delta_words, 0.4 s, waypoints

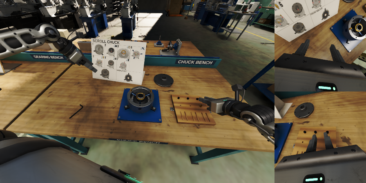R 372 403 317, -15 58 80, 98 0 18, 25. L -255 285 459, 42 86 28, 56 0 -83, 70. Base. Head 19 47. Camera 494, 0 73 68, 100 0 0

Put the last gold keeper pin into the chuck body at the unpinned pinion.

R right 16 down 20 near 3 cw 1 L right 0 B500500500 E500499
